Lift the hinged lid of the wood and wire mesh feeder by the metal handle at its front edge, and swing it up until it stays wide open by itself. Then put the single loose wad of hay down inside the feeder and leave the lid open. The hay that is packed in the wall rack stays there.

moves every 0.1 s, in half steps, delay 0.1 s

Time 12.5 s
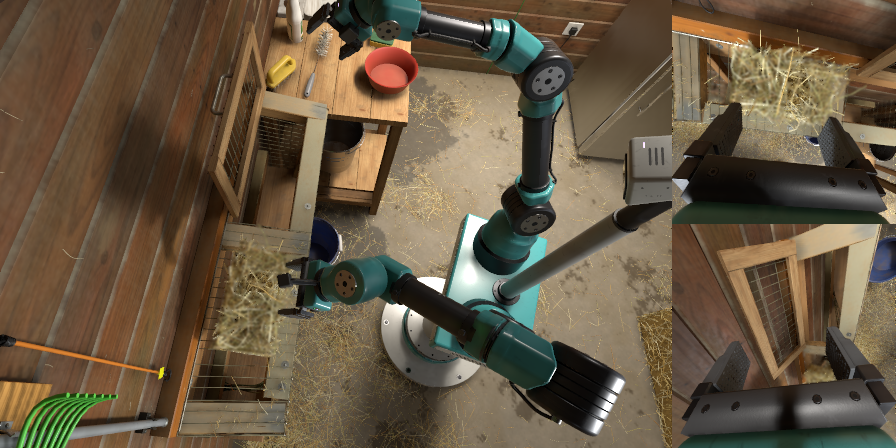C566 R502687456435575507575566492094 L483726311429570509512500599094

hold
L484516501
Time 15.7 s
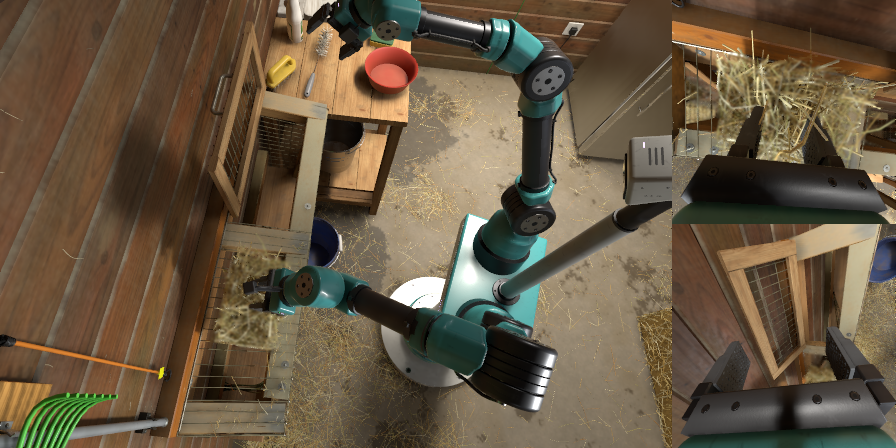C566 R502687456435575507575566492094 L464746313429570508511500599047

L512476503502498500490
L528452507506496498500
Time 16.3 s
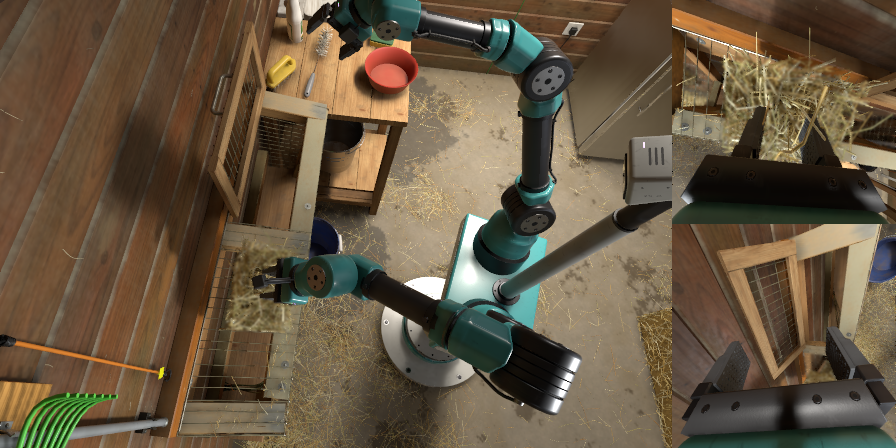C566 R502687456435575507575566492094 L472733318431571510502487599043

L535480594535470484490
L531494602535470482500
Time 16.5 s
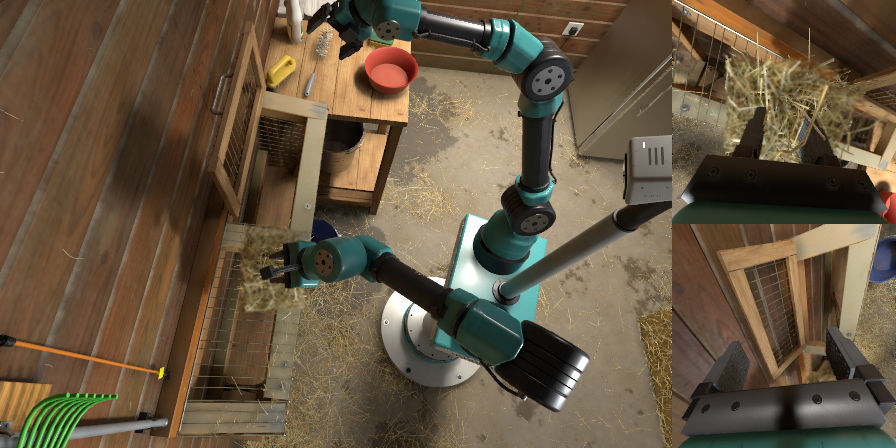C566 R502687456435575507575566492094 L476728326433574513490474596041

L526500604535472484500
L527500602535470484490
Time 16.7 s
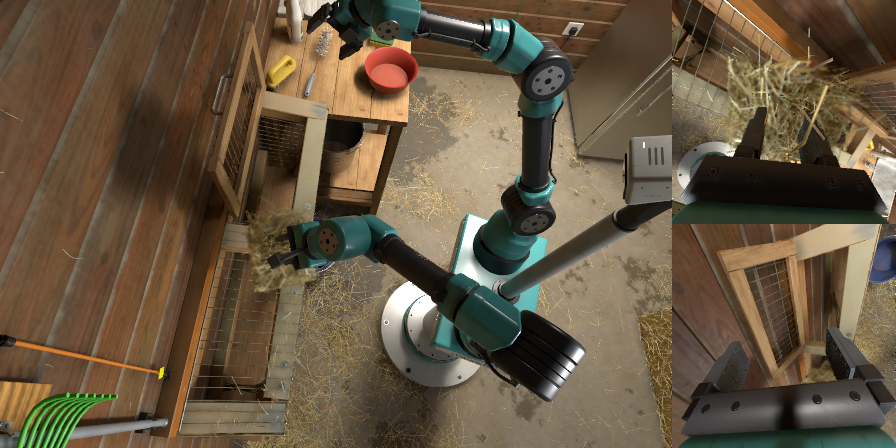C566 R502688456435575507575566492094 L480727337437576516477463590040

L526502604535468482500
L527502602533470480500
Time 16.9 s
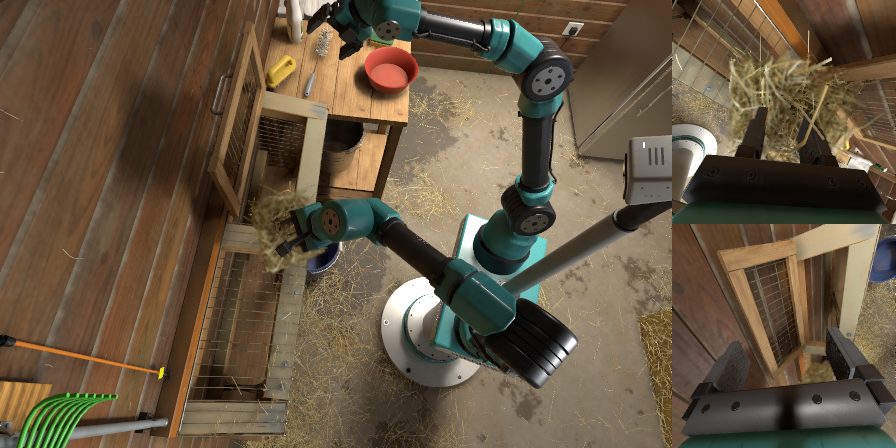C566 R502687456435575507575566492094 L483727349440578519465453581038

L526502604531470480500
L525502601531468480490
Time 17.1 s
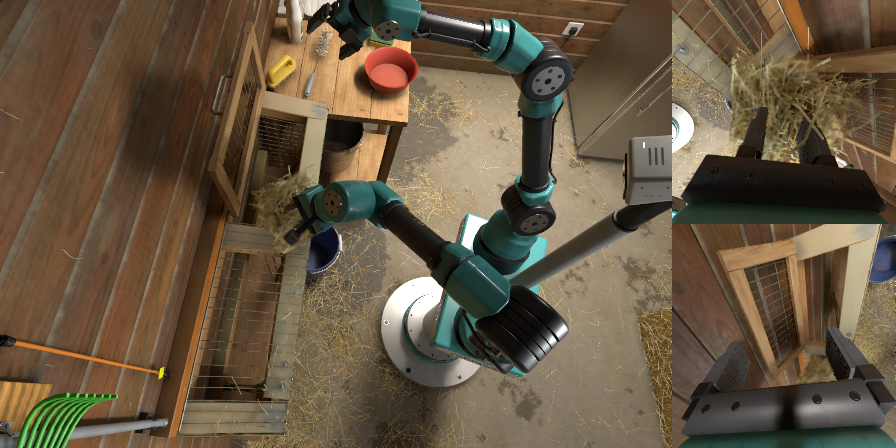C566 R502687456435575507575566492094 L486728360443579522452446569037

L522504603531468478500
L516508603529468478500
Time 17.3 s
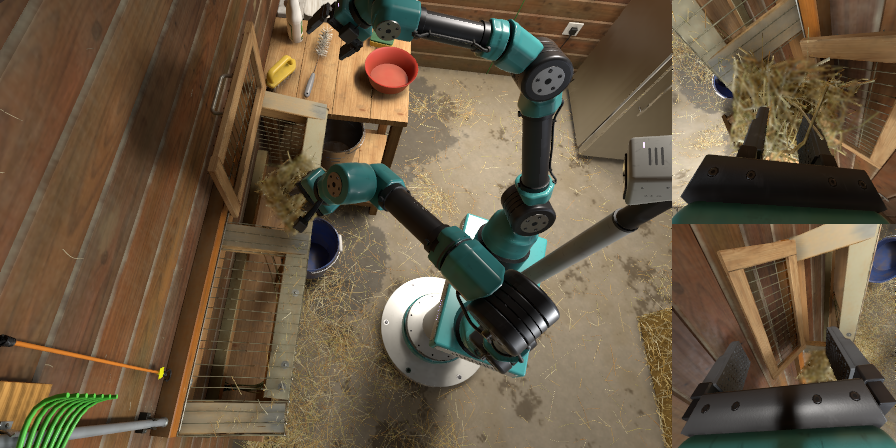C566 R502687456435575507575566492094 L488728372447581525440443556036

L506518604529466478500
L497526600527468477490
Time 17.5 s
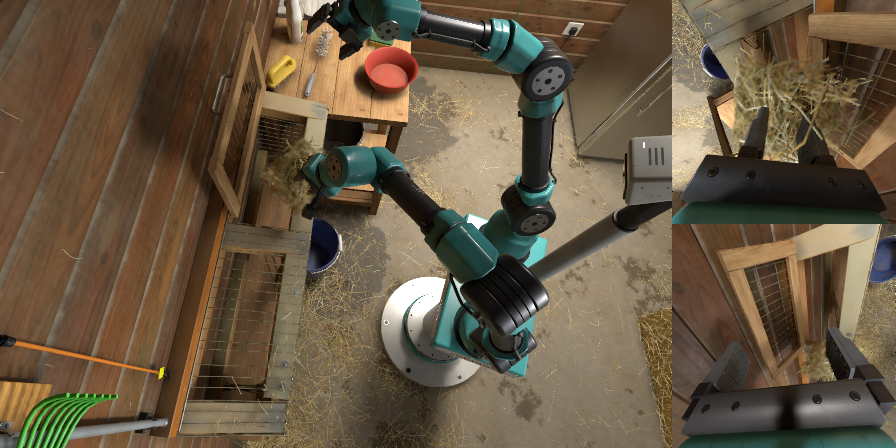C566 R502687456435575507575566492094 L490729383451583528428444541035

L487534595525470479500
L479536589521474481500
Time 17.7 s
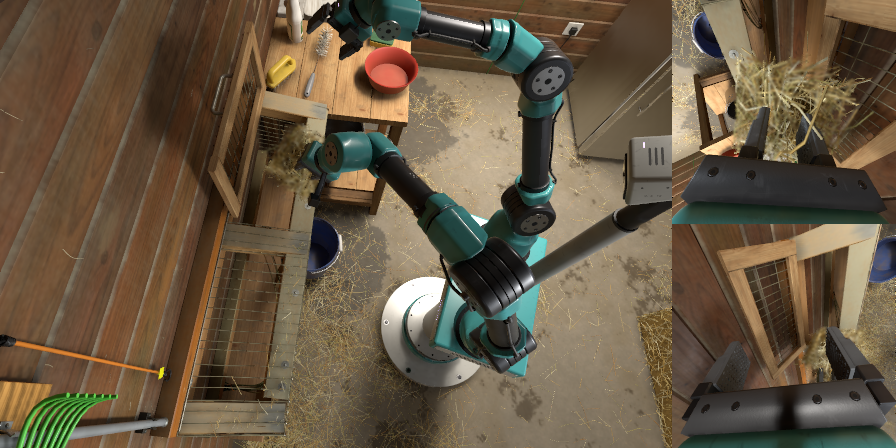C566 R502687456435575507575566492094 L490732394455584530419447526034

L476534571513484489500
L479528549506494496500
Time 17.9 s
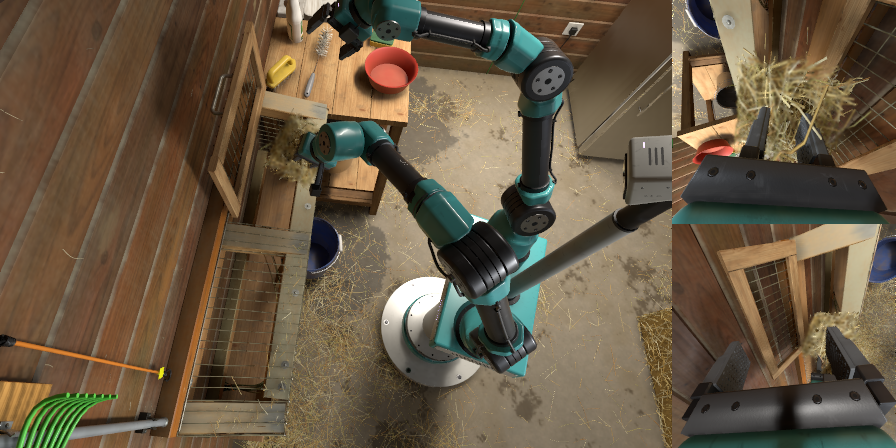C566 R502687456435575507575566492094 L487736404458585533413452513033

L489514523502498500490
hold
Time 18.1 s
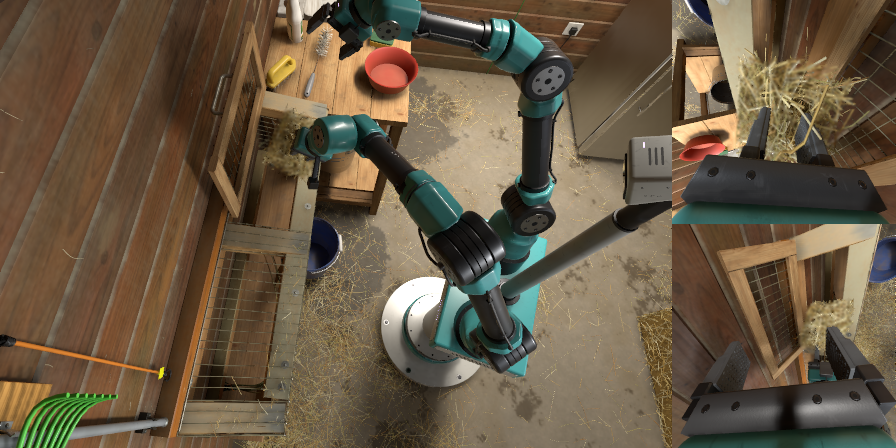C566 R502687456435575507575566492094 L485739410458585533412453509032

hold
L500500500
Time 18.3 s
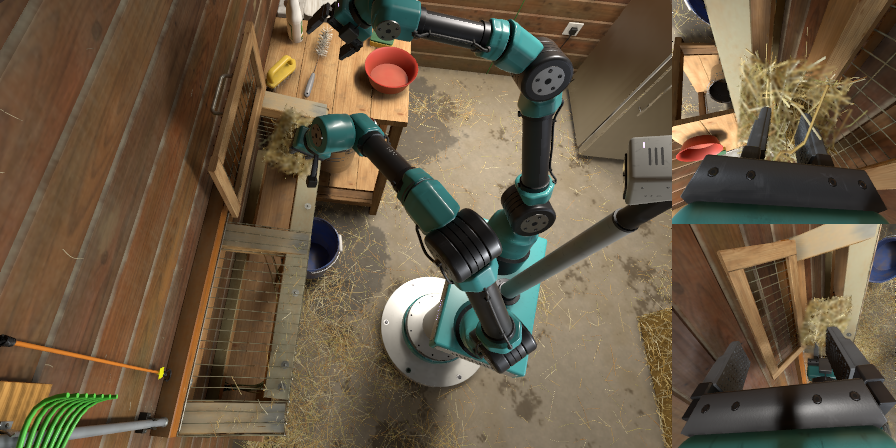C566 R502687456435575507575566492094 L485739411458585533412453509032

L498504500
L488522501500500502490
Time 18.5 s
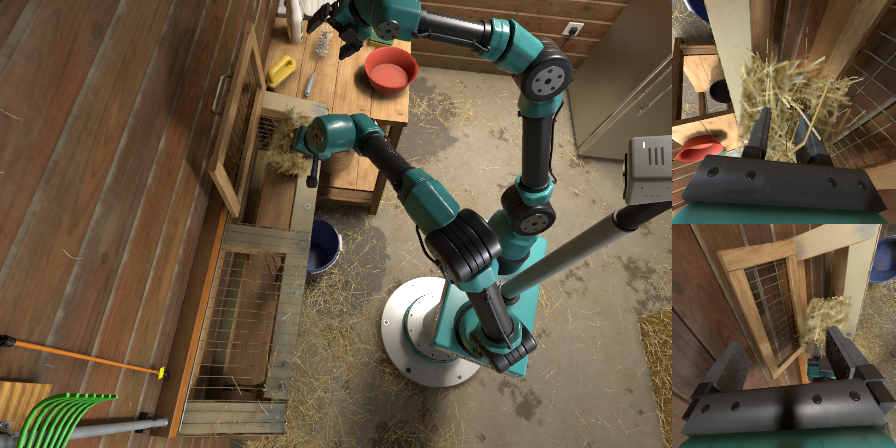C566 R502687456435575507575566492094 L485739411458585533412453509031

L478544501498498506500
L470562502495496510500
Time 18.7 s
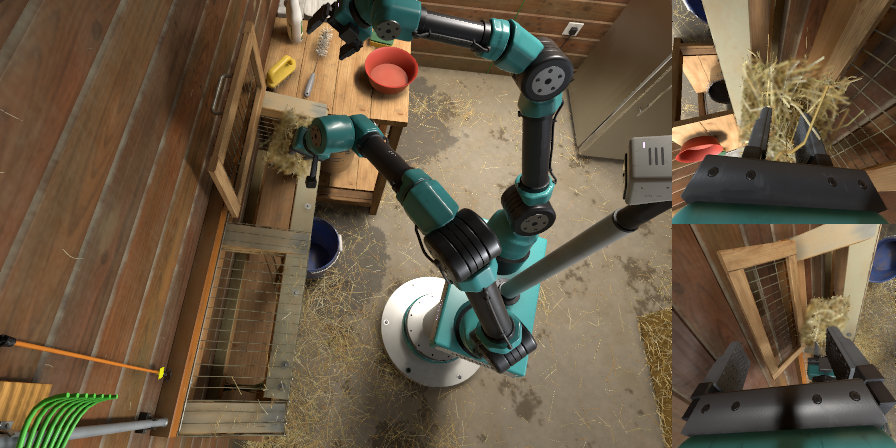C566 R502687456435575507575566492094 L484740411458584533412453509030

L468566502495492510500
L466566500494486508500
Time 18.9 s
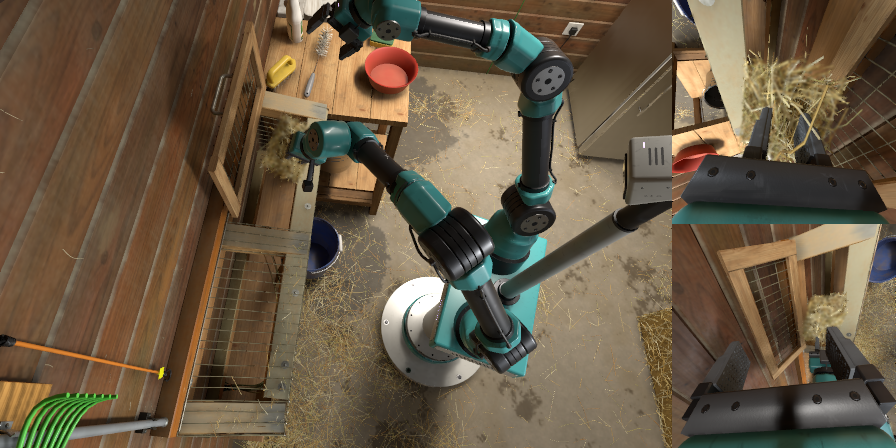C566 R502687456435575507575566492094 L480748411454583531414450509029

L470560500494482506500
L476554499492480504490
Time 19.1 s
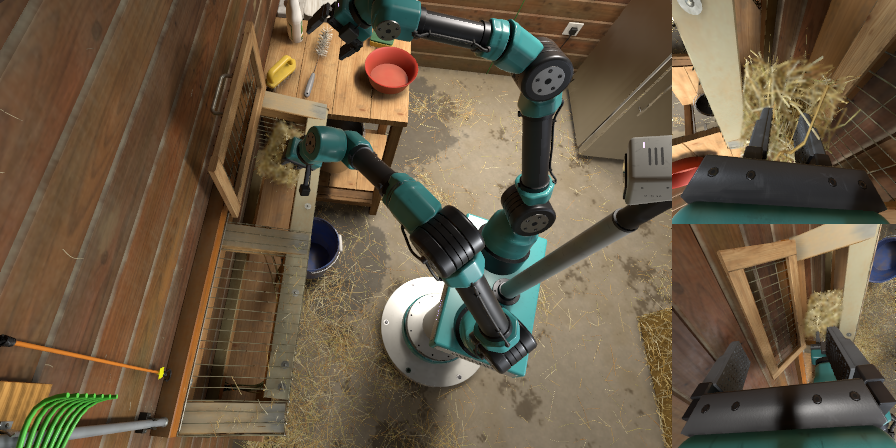C566 R502687456435575507575566492094 L477755411451583526415448506029

L482544497492480502500
L486536497492482500500
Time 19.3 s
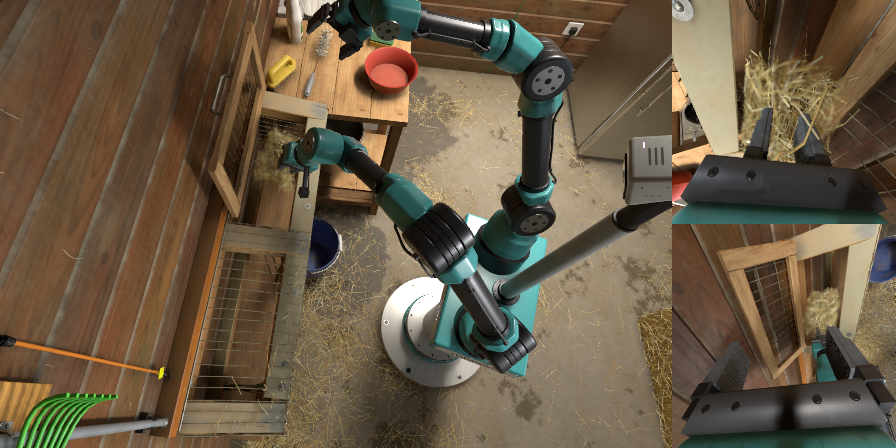C566 R502687456435575507575566492094 L474760411448583522415447502028

L488532499492486500500
L490532499492486502500
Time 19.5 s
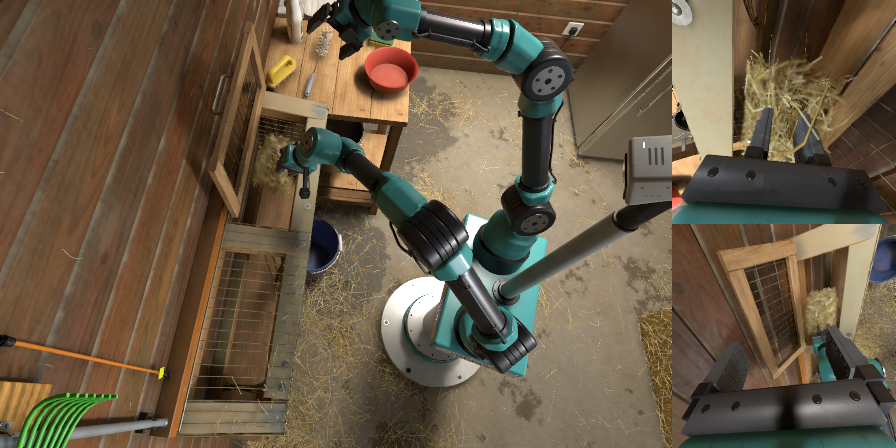C566 R502687456435575507575566492094 L472766411447584513415447496028

L490536497492486502500
L488536497490490499500
